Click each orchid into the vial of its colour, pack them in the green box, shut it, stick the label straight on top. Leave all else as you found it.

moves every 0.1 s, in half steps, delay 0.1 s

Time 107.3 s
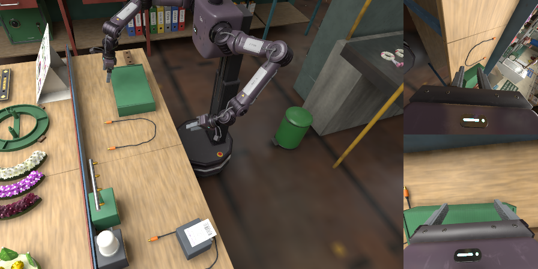C550 R383766577476597491464500593110e436677645 L509761479422560516438428468030e600657502

B500501500
B500505500
B500511500
B500517500
B500523499
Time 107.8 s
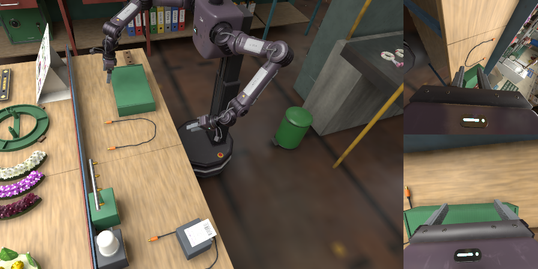C550 R384766575476597491464500593110e437677643 L510760477422560516438428468030e600657500

B500528499
B500533499
B501537500
B501541500
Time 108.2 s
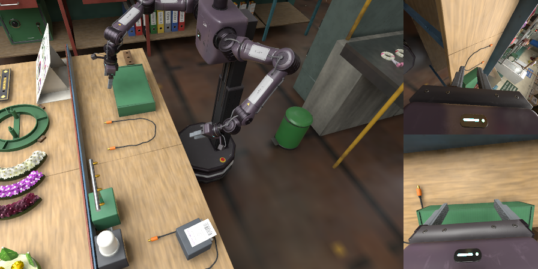C550 R389766562476597491464500593110e441677632 L515761464422560517438428468030e604657488

B500545499
B500548499
B500551499
B500554499
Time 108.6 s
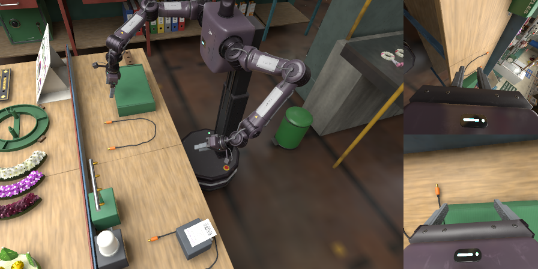C550 R396766543476597491464500593110e448677613 L521761445422560517438428468030e611657470

B501556499
B501557499
B500557499
B500558499
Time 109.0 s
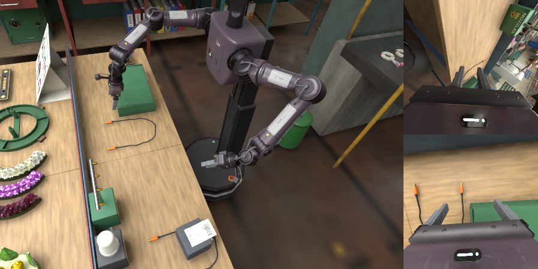C550 R404766520476597491464500593110e457677590 L529761421422560517438428468030e619657446

B501557499
B501556499
B500555499
B500553499
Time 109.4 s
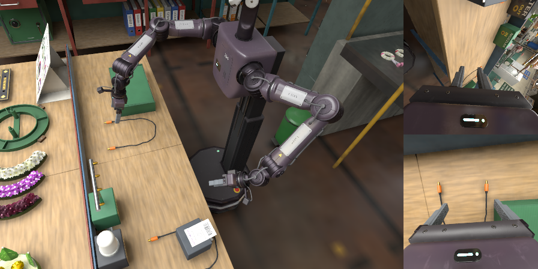C550 R412766497475597491465500594110e465677567 L538761397422560517438428468030e627657422

B501550499
B501547499
B500543499
B500539499
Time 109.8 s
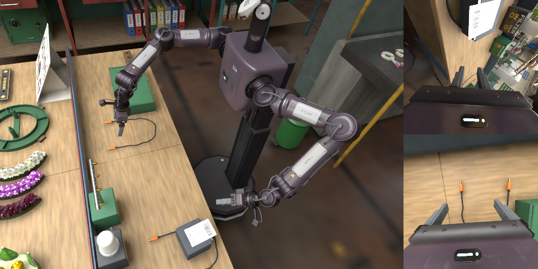C550 R420766476475597491465499594110e473677546 L544761376422560518438428469030e634657401

B500535499
B500530499
B500525499
R502498504 B500519500
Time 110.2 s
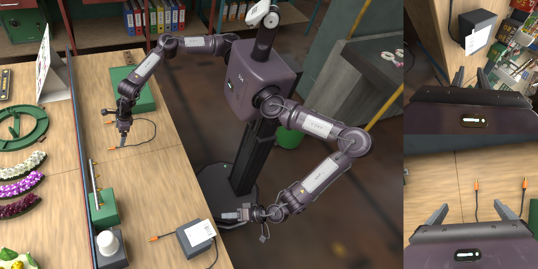C550 R425766463475597491465499594110e479677531 L549761363422560518438428469030e639657386

B500514500
B500508500
hold
hold
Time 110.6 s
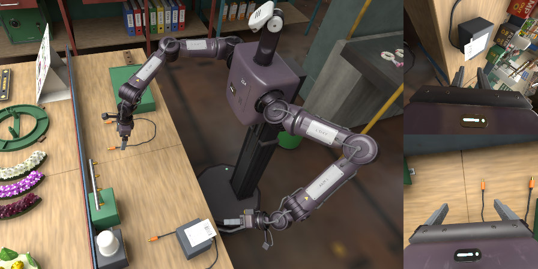C550 R426766458475597491465499594110e481677525 L551761358422560518438428469030e642657379

hold
hold
hold
hold
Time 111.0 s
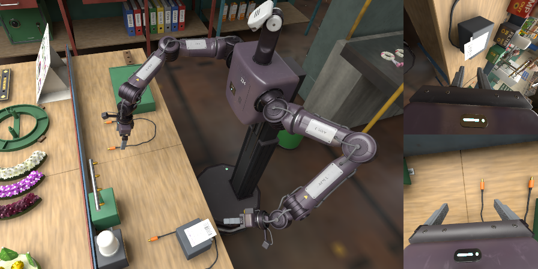C550 R426766458475597491465500594110e481677525 L551761358422560518438428469030e642657379

hold
hold
hold
hold
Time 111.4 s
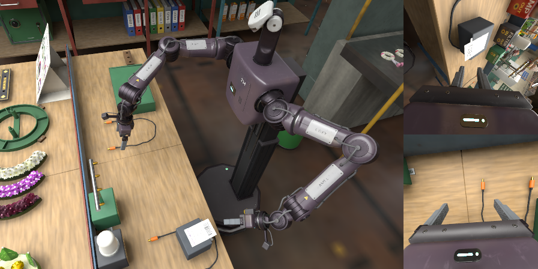C550 R426766458475597491465500594110e481677525 L551761358422560518438428469030e642657379

L494512501
L484530500500498500500
L474544501498496500500
L470548501498496500500
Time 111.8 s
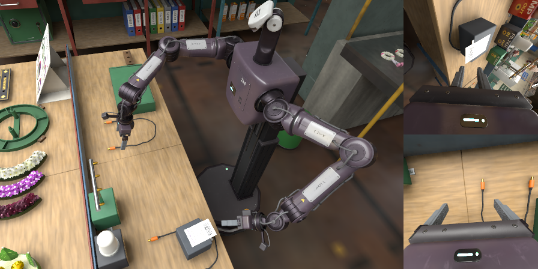C550 R426766458475597491465500594110e481677525 L548765358422560517438428468030e640659377

L467540505
L467528509
L471522511
L475518507
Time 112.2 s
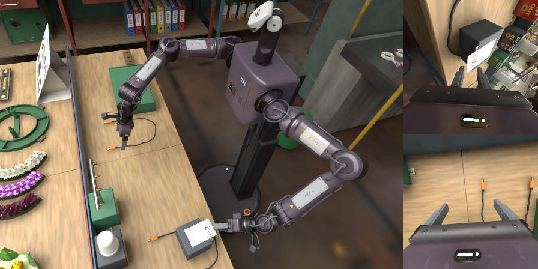C550 R426766458475597491465500594110e481677525 L540774358422560516438428468030e634667370

L480508502
L483498494500498500470
L485488492
L487484495
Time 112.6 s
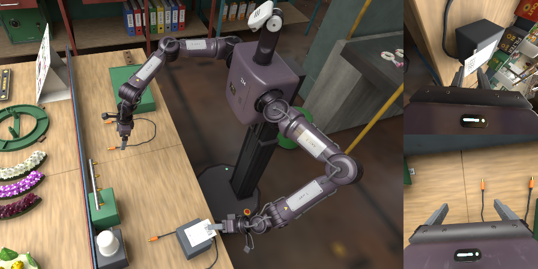C550 R426766458475597491465500594110e481677525 L536776358422560516438429467030e631670368

L488488497498500502500
L496494502
hold
hold
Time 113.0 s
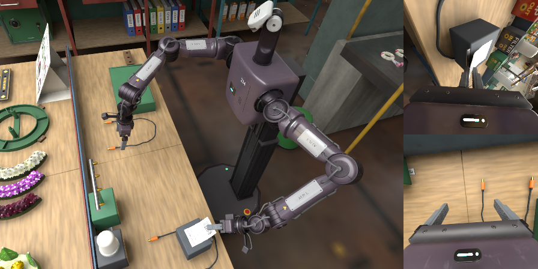C550 R426766458475597491465500594110e481677525 L534774357421560515439428468001e631670368

hold
L506482505
L507462507
L511446507
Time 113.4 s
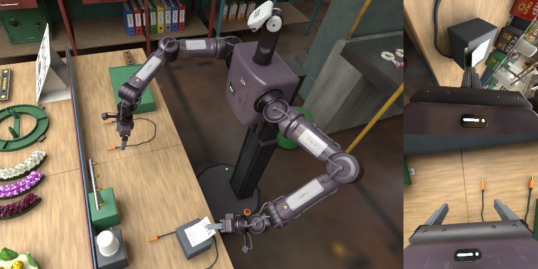C550 R426766458475597491465500594110e481677525 L534771357421560515439428468000e631669368

L513438507
L513434509e535474532
L511434509
L511434507
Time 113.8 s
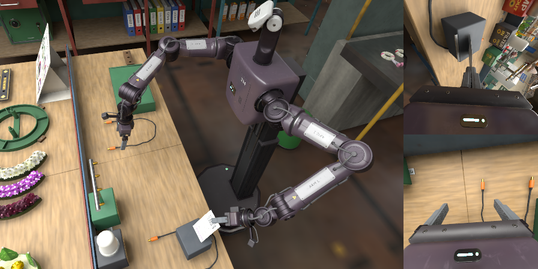C550 R426766458475597491465500594110e481677525 L537758358421560515439428468000e639662375

L513438507
L511446507
L507458507
L504476504
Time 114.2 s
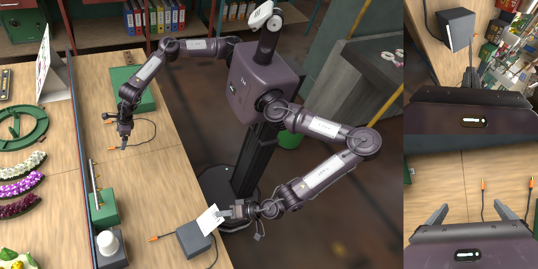C550 R426766458475597491465500594110e481677525 L539745359422560515439428468000e645656383

hold
L502498502
hold
hold
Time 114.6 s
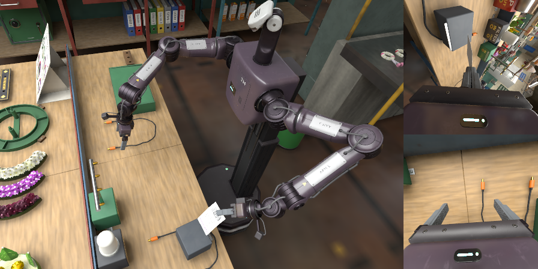C550 R426766458475597491465500594110e481677525 L539744359421560515439428468000e646654385

B500496500
B500488500
B500479500
B501470499
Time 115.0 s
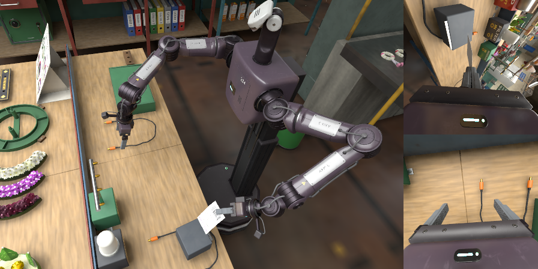C550 R426766460475597492465499594110e480677527 L538744362421560515439428467000e645654387

B501462499
B500456499
B500450499
B501445499
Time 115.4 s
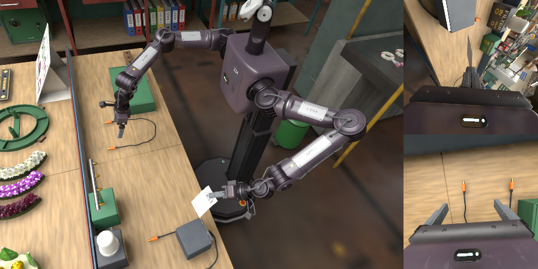C550 R419766479476597491466500594110e474677543 L531743380422560515439428468000e639654402

B501440499
B501436499
B501434499
B500432498
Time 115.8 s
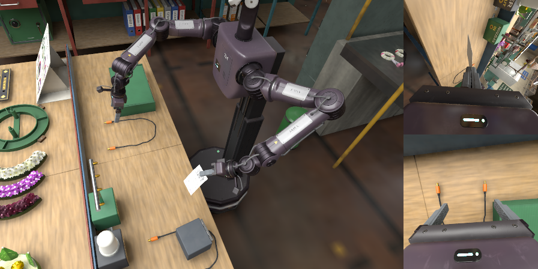C550 R409766504475597492466500594110e465677568 L522744405422560516439428468000e630654426

B500431498
B501432499
B501434499
B501437499
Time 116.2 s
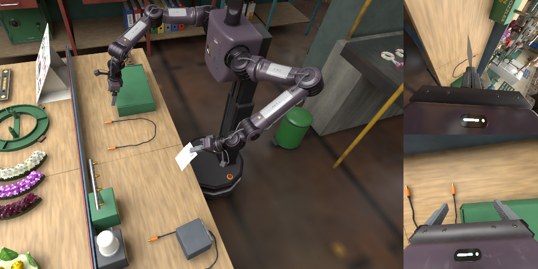C550 R399766534475597491466500594110e455677597 L511743435422560516438428468000e619654455

B501441499
B501445499
B500451499
B500457499
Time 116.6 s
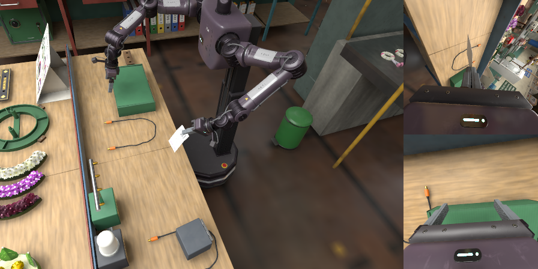C550 R390766559475597492467500594110e446677622 L501743459422560516438428469000e610654480

B500464499
B501471499
B501480500
B500489500
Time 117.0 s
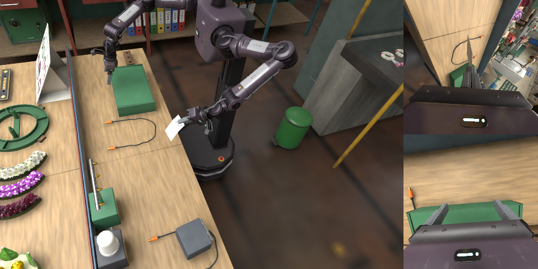C550 R385766574475597491467500594110e441677638 L496743474422560516438428469000e604654495

hold
hold
hold
hold
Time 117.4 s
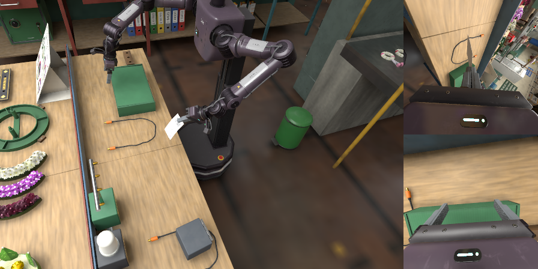C550 R385766575475597492467500594110e440677641 L496744474422560516438428469000e603654498

hold
hold
hold
hold
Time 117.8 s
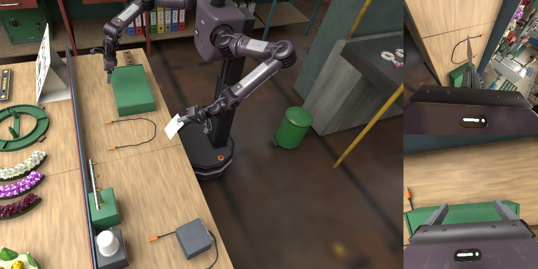C550 R384766575475597492467500594110e440677641 L495743475422560516438428469000e603654498

hold
R502498502 L502498502
hold
hold
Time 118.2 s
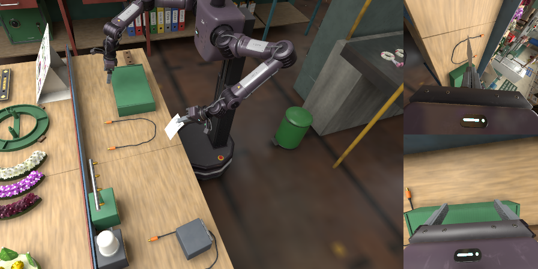C550 R384766575475597492467500594110e440677641 L496744475422560516438428469000e603654498

hold
hold
L490500521
L473502541500502500500
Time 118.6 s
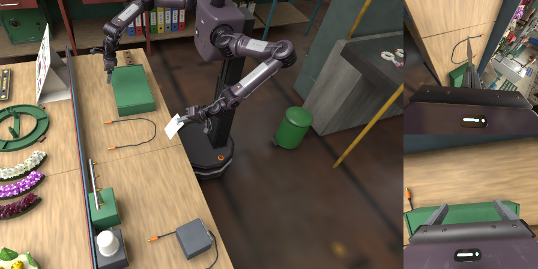C550 R384766575475597492467500594110e440677641 L495744475422560516438428469000e603654498

L457504562
L447504579500502500500
L442506588500504500500
L440506588
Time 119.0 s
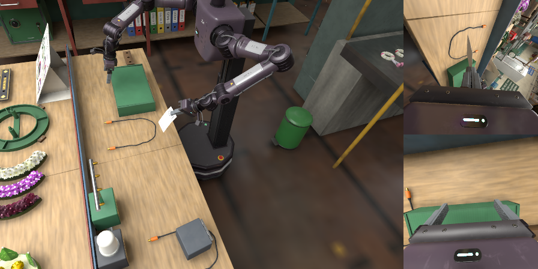C550 R384766575475597492467500594110e440677641 L485745490422560518438428470000e600657494

L440506588500502500500
L440506588500504500500
L440504586
L440504588500502500500
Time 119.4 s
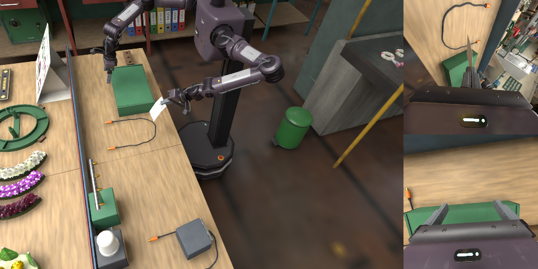C550 R384766575475597492467500594110e440677641 L471747509423560520437428471000e591664484

L440504588500504500500
L442506588
L442506588498502500500
L440506588498504502500
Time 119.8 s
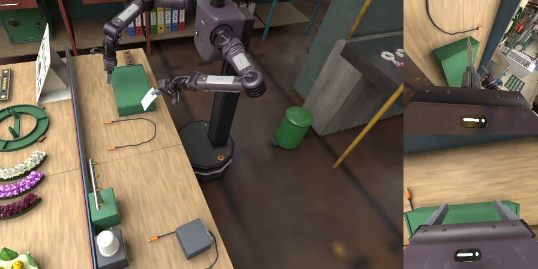C550 R384766575475597492467500594110e440677641 L457748528423560522436428473000e574678475

L440506588e388564490
L440506588500502500500e383558500
L440504586500504500500e384554514
L442506588500504500500e387550524
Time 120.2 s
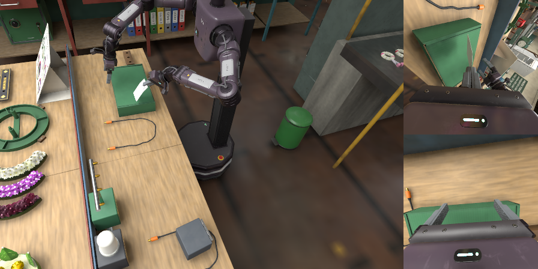C550 R384766575475597492467500594110e440677641 L443750546424560523436428474000e550692472

L442504588500504500500
L442506588
L442504586500502500500
L445504583500504500500
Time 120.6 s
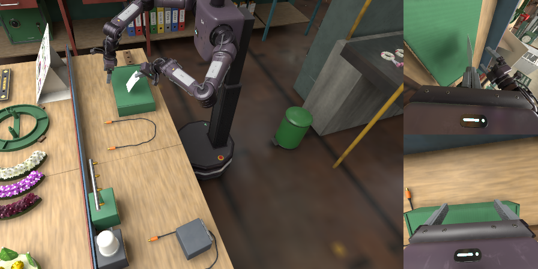C550 R384766575475597492467500594110e440677641 L429752566424560525435428476000e526703480

L457504568e430518549
L471502549e450508537
L487500525
hold
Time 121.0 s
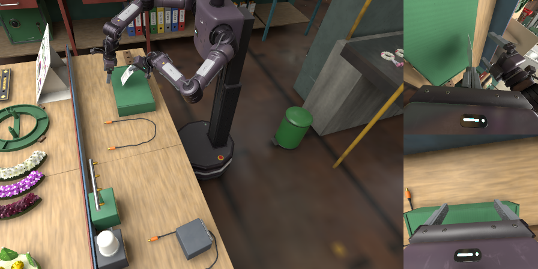C550 R384766575475597492467500594110e440677641 L420753579425560526435428477000e510707490

hold
hold
L502498500
hold
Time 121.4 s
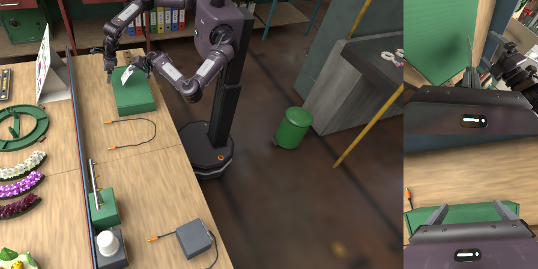C550 R384766575475597492467500594110e440677641 L420753579425560526435428477000e509707490

hold
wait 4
L504520500
L508540501
L520548504
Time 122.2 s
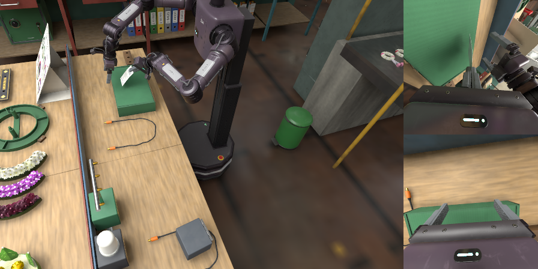C550 R384766575475597492467500594110e440677641 L420756579425560526434428477000e510708490

L529548509
L533550512
L531550511
L525550509
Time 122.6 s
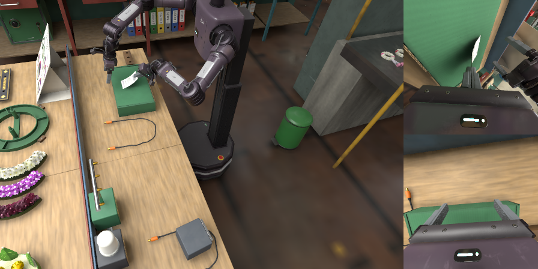C550 R384766575475597492467500594110e440677641 L426767580425560526434428477000e512712491

L517542506500500500512
L512524503
hold
L504500502
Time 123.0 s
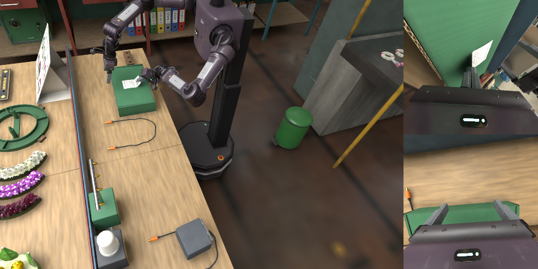C550 R384766575475597492467500594110e440677641 L429774581425560526435428477000e514715492

hold
hold
hold
hold
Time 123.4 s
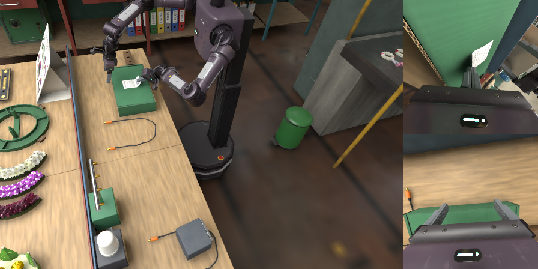C550 R384766575475597492467500594110e440677641 L429775581425560526435428477004e514715492

hold
hold
hold
hold
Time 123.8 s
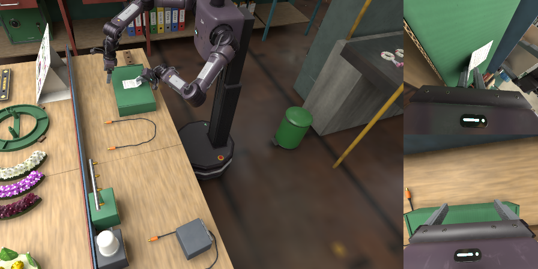C550 R384766575475597492467500594110e440677641 L429775582425560526434428477012e514715492

hold
hold
L502498500
hold
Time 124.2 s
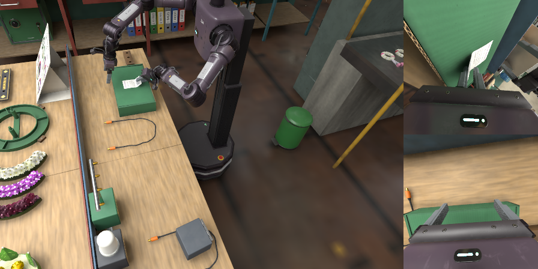C550 R384766575475597492467500594110e440677641 L429775581425560526434428477012e514715492

hold
L502500500
hold
hold
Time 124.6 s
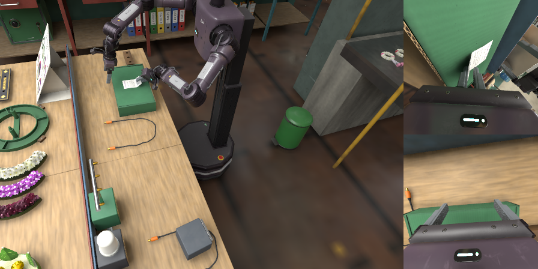C550 R384766575475597492467500594110e440677641 L429774581425560526434428477012e514715492

hold
L512490503
L519480506e499490494
L507476507
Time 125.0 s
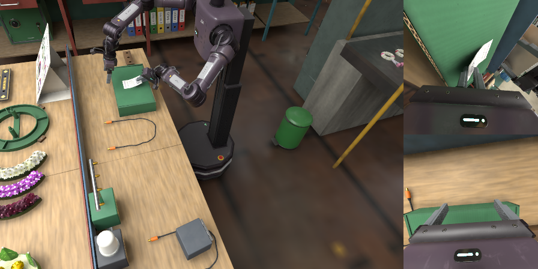C550 R384766575475597492467500594110e440677641 L430773582425560526434428477012e514715492

L491478505
L478488502
L474496499
L484498498
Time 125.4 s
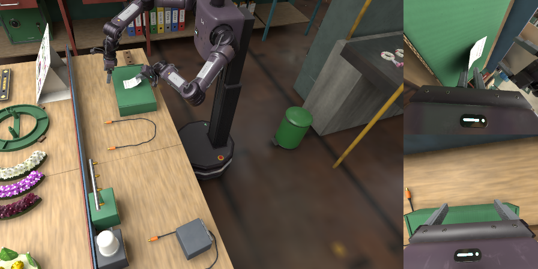C550 R384766575475597492467500594110e440677641 L427770582425560526434428477012e513714492

L496498500
hold
hold
R516500502500500498460 L504502500
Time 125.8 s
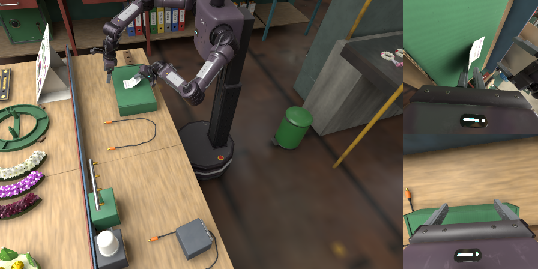C550 R384766575475597492467500594110e440677641 L426770582425560526434428477012e512714492

R530504501503500494460 L506506503
R546508503503500490460 L508508503
R558508502503500488500 L508508503
R568510501503500486460 L508508503
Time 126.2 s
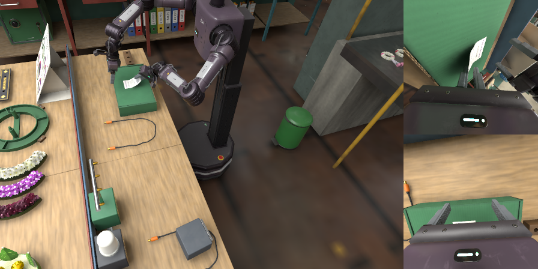C550 R391767576480598493467500594092e440677642 L426771582425560526434428477012e512714493

R576512500506500485460 L510508503
R576512502506500483460e499504490 L508508503
R572514502506500485500e499494488 L506506503
R554522502503500488500e501500488
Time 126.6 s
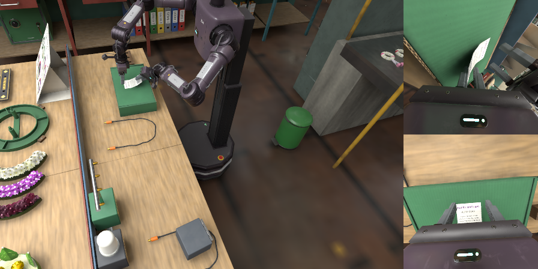C550 R407770576492600497467500594062e440678643 L428773583425560526434428477012e512715493

R534530502503500492500
R516532502
R506526501
R502520502
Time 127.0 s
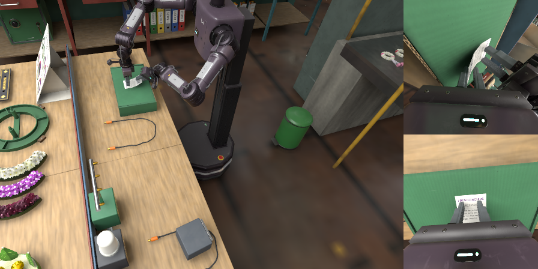C550 R413777576497600499467500594030e440680641 L428773583425560526434428477012e512715493

R502514502
R502514502
hold
R502512502500500500500
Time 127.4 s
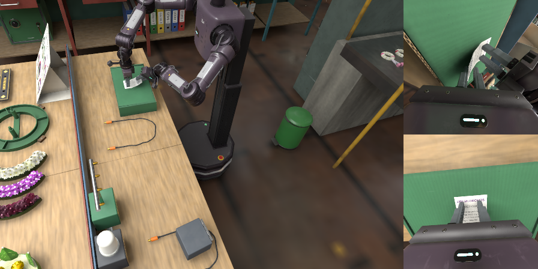C550 R414778576497600499467500594030e440681640 L428773583425560526435428477012e512715493

hold
hold
L519496506
L537494512
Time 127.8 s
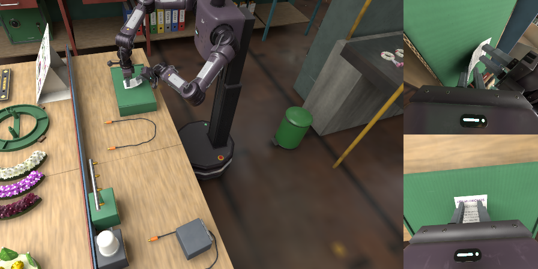C550 R414778576497600499467500594030e440681640 L428773583425560526435428477012e512715493

L547492515
L549490511502500500540
L554484488502500500540e523484474
L555474458500500502540
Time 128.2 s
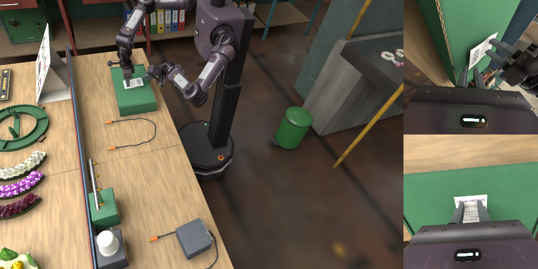C550 R414778576497600499467500594030e440681640 L439771585425560527434428476012e515715492

L551468433500500502540
L547466419500500500540
L546464412500500500529
L543464416
